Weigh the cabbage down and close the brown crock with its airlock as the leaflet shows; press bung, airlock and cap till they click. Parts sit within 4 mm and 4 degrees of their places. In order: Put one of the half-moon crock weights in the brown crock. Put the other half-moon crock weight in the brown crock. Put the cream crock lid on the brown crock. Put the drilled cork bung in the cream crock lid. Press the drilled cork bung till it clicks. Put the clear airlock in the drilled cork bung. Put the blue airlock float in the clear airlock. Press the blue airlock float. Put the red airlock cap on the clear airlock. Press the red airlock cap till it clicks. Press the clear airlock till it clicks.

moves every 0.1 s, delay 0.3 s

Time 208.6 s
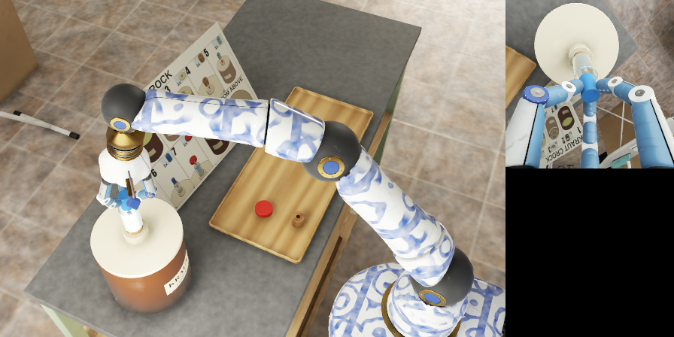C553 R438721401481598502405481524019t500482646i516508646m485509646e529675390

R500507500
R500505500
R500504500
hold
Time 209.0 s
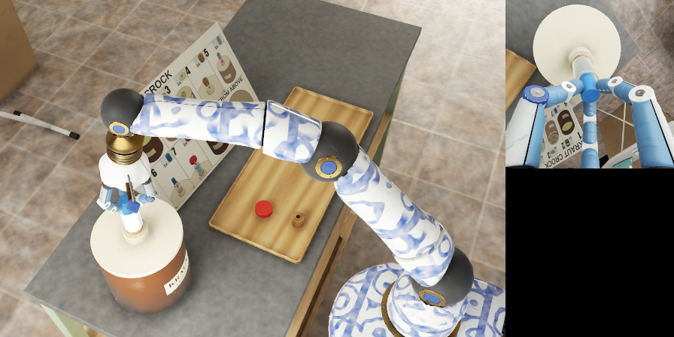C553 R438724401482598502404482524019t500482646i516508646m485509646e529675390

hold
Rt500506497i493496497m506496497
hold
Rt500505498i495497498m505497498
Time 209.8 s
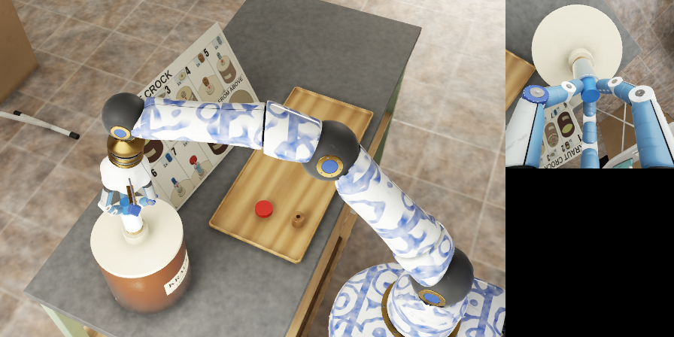C553 R438726401482598502404482524020t500482646i516509646m485508646e529675390

Rt500498500i502501500m498501500
Rt500496500i504502500m497502500
Ri503502500m496502500
Rt500497500
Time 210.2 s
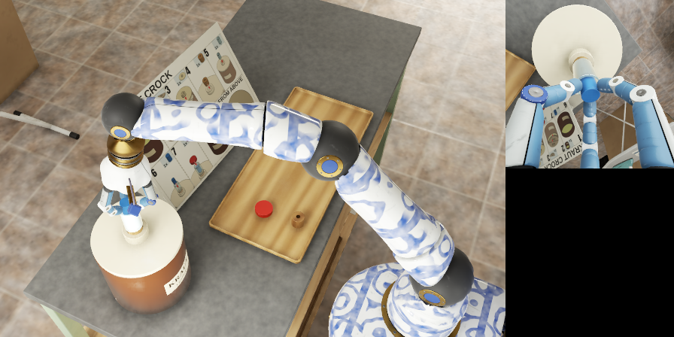C553 R438726401482598502404482524023t500480646i517509646m483510646e529675390

hold
Rm499501500
Ri501501500
Rm499501500
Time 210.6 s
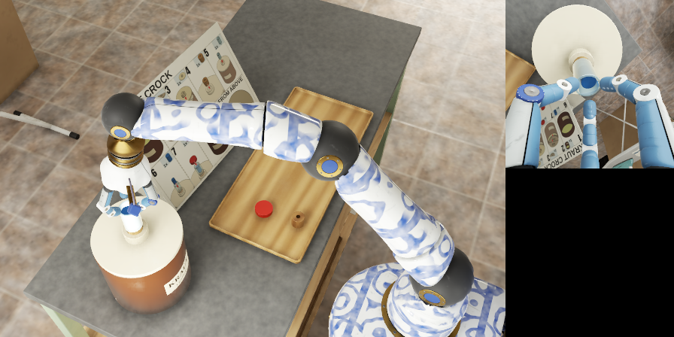C553 R438726401482598502404482524031t500476646i521511646m480512646e529675390

hold
hold
hold
Rt500499500
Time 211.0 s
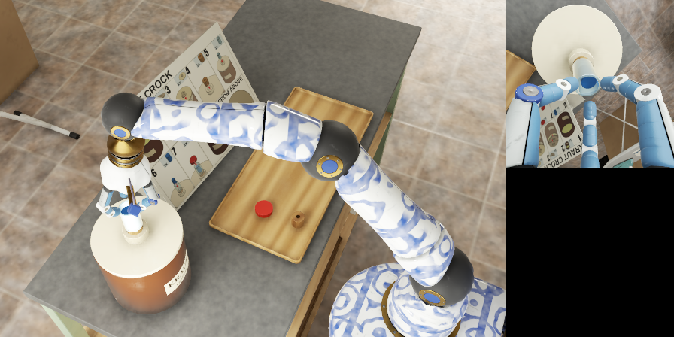C553 R438726401482598502404482524033t500476646i522512646m479512646e529675390

R501499498
R501498493
R502498488
R502500486
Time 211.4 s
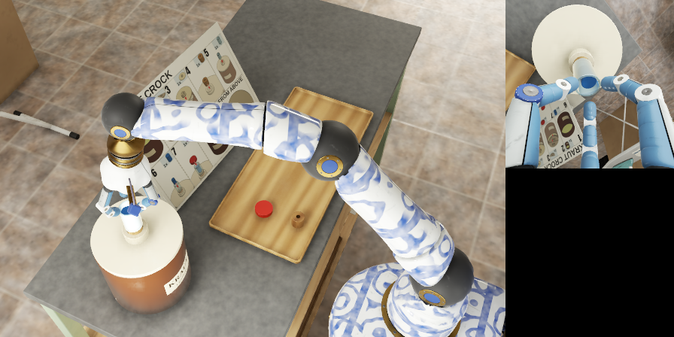C553 R438726401482598502404482524034t500475646i522512646m478513646e529675390

R502505488
R500510494
R500512498
R501509500
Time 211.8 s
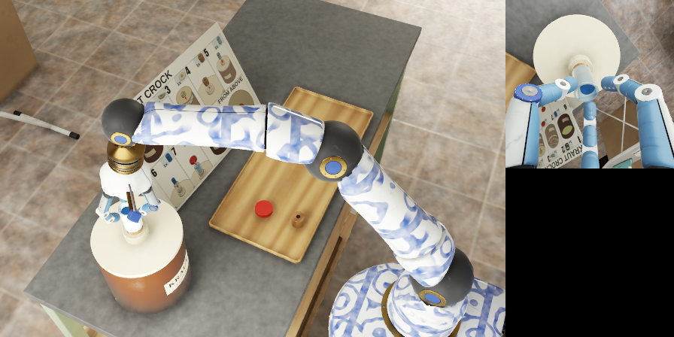C553 R438726396482598502404482524034t500475646i522512646m478513646e530673388

R502504501
R503502501
R503501501
R503500501i500500501m499499501
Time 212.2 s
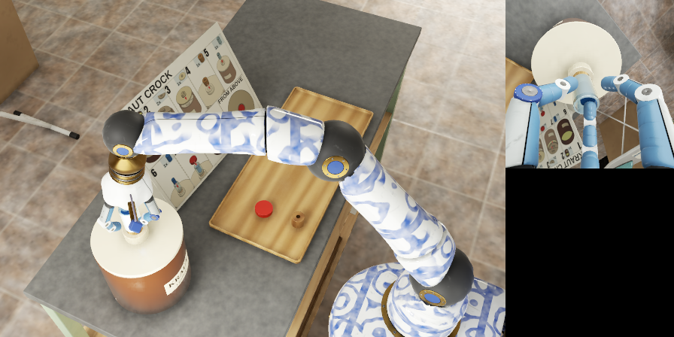C553 R439730395482598502404482524034t500475646i522512646m478513646e531672388

R503500501
R503498501
R500498500m499498501
R495498499
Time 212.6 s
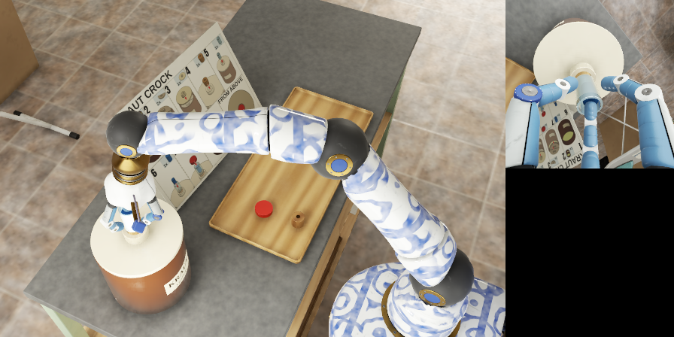C553 R440730395482598502404482523034t500475646i522512646m479514646e532671388

R494500498m501500500
R497502499
R501502500m500501499
R502501501
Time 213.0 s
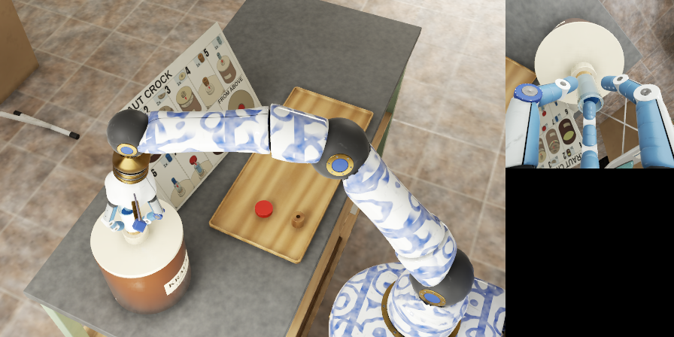C553 R439729395482598502404482524034t500475646i522512647m478512647e532672388

R503501501
R503501501
R503500501m499499501
R503498501
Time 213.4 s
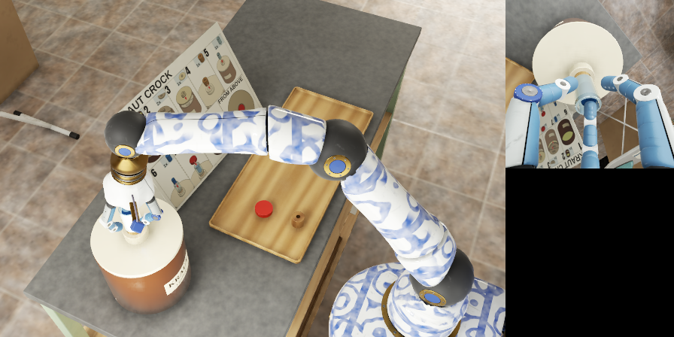C553 R439730395482598502404482524034t500475646i522512647m479513646e532672388

R502494501m498499501
R501488500m499499500
R498487502
R496491507m501500500
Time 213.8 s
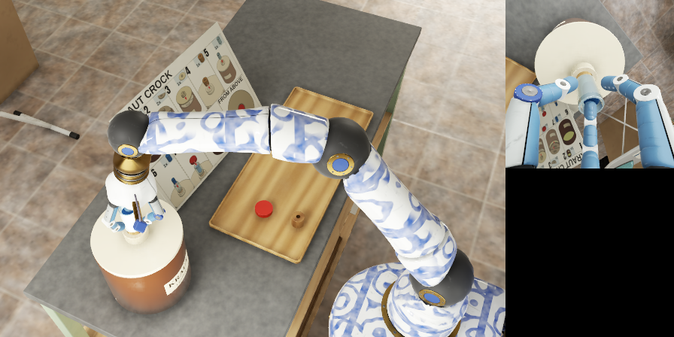C553 R440730395482598502404482524034t500475646i522512647m478513647e533671388

R494497512
R494501513
R495502510
R498501505
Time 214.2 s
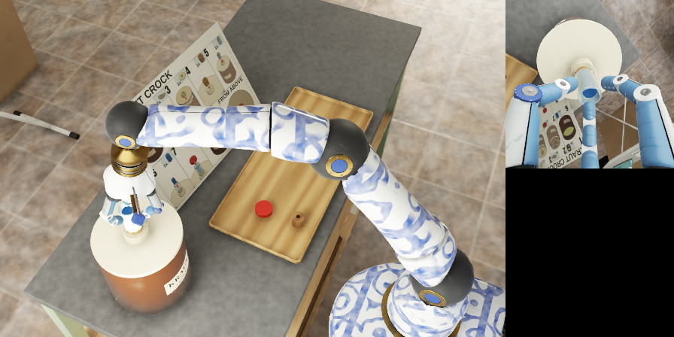C553 R439725397482598502404482524034t500475646i522512647m478512647e531673389

hold
hold
R501499494
R502498489
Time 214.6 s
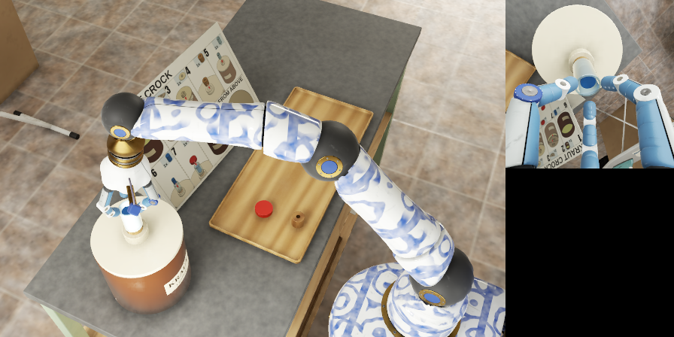C553 R438726401482598502404482524034t500475646i522512647m479512647e529674390

R502499486
R502502487
R501508492
R501512497e503499504
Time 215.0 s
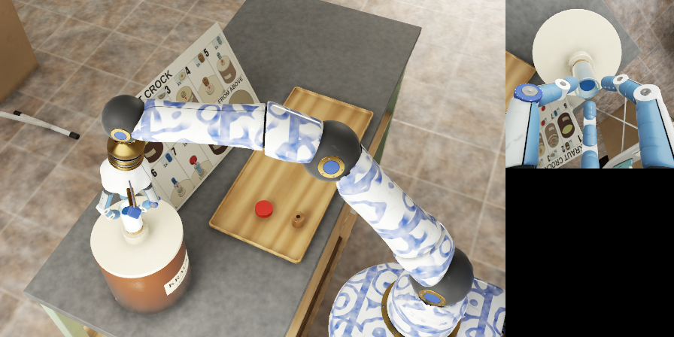C553 R438725399482598502405482524034t500475646i522512647m479512647e530674389

R501511500
R501506500
R502502501
R503501501m499500500
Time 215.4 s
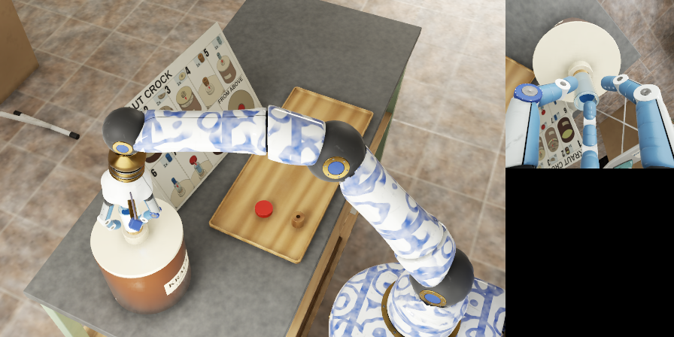C553 R439729395482598502404482524034t500475646i522512647m479512647e531672389

R503501502
R503501501
R503499501
R502498501m498499501
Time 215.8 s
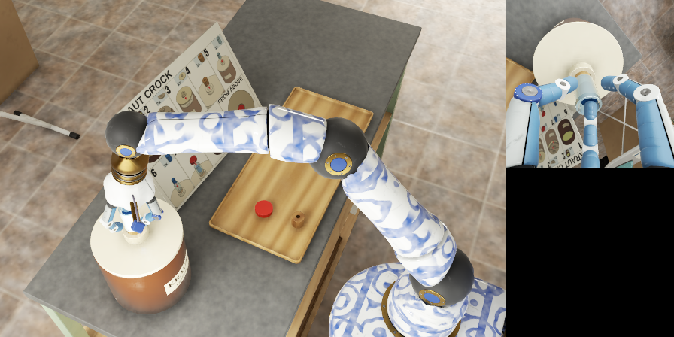C553 R439730395482598502404482523034t500475646i522512647m480513646e532671389

R498498499
R494499498
R495501498
R498502500m501500500
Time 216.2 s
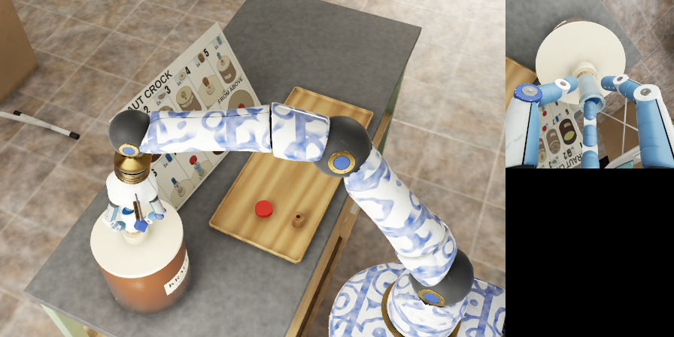C553 R440730396482598502404482524034t500475646i522512647m478512647e532671389

R502502501
R503502501
R503501501
R503501501m499499500
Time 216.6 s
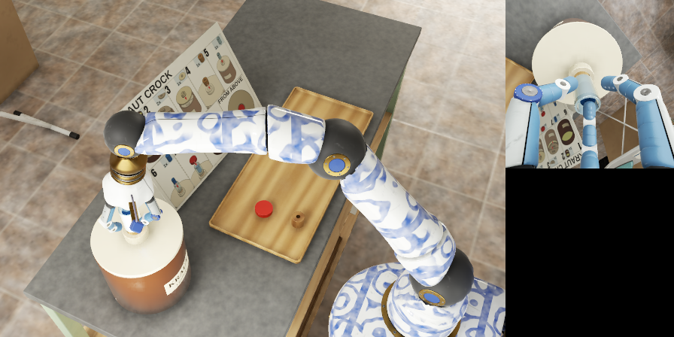C553 R439730395482598502404482524034t500475646i522512647m478513647e531672389

R503499501
R502497501m498498500
R501491500
R500487501
